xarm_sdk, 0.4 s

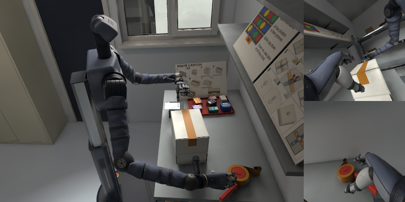R 514 -525 140, 56 55 -61, 79 -56 22, 88, tips 15 -5 124, 21 98 125, 4 99 125, -13 99 122, -28 99 105. L 481 30 253, -24 -79 -56, -11 60 -79, 88, tips 15 5 125, 21 -98 125, 4 -99 125, -12 -99 121, -28 -99 105. Base. Camera 86 -1143 1095, 14 81 -57, 97 -22 -8
right.set_servo_cartesian([514.4, -525.4, 140.1, 159.9, -49.2, 70.1])
right.set_gripper_position(780)
right.move_thumb(15.2, -4.7, 124.4)
right.move_index(20.8, 98.2, 125.4)
right.move_middle(3.7, 98.7, 125.3)
right.move_ring(-12.7, 98.7, 121.8)
right.move_little(-27.8, 98.9, 105.2)
left.set_servo_cartesian([480.6, 29.5, 252.9, -125.5, -13.2, 172.3])
left.set_gripper_position(783)
left.move_thumb(14.8, 5.0, 124.5)
left.move_index(21.3, -98.3, 125.5)
left.move_middle(4.3, -98.6, 125.4)
left.move_ring(-12.5, -99.2, 121.4)
left.move_little(-27.9, -98.9, 105.2)
base.move(0.0, 0.0, 0.0)

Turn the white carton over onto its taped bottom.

right.set_servo_cartesian([476.1, -484.3, 173.6, 137.3, -43.0, 111.4])
right.set_gripper_position(781)
right.move_thumb(15.8, -4.3, 123.9)
right.move_index(20.7, 98.4, 125.5)
right.move_middle(3.6, 98.3, 125.0)
right.move_ring(-12.5, 98.3, 121.8)
right.move_little(-27.7, 99.1, 105.3)
left.set_servo_cartesian([479.4, 30.1, 252.9, -125.4, -13.2, 172.2])
left.set_gripper_position(782)
left.move_thumb(14.8, 5.2, 124.2)
left.move_index(21.3, -97.8, 125.4)
left.move_middle(4.3, -99.2, 125.1)
left.move_ring(-12.4, -99.4, 121.3)
left.move_little(-27.9, -99.2, 105.6)
